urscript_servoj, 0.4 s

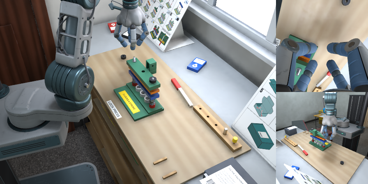R joints 22 -67 17 93 0 70 54, 487 217 185, 0 0 -100, 99 -15 0, 37, tips 0 -28 158, 27 0 158, 0 28 157, -28 0 157. Torso joints 539. Base. Camera 217 -793 826, 21 72 -66, 96 -29 -2
servoj([0.3809, -1.1778, 0.2922, 1.6296, 0.0041, 1.2223, 0.9411])
rq_move(197)
set_thumb([0.000, -0.028, 0.158])
set_index([0.027, 0.000, 0.158])
set_middle([0.000, 0.028, 0.157])
set_ring([-0.028, 0.000, 0.157])
set_torso([0.539])
set_base([0.000, 0.000, 0.0000])

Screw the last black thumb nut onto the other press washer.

servoj([0.3114, -1.2087, 0.4889, 1.4870, -0.0121, 1.1712, 0.5747])
set_base([0.000, 0.000, -0.0002])
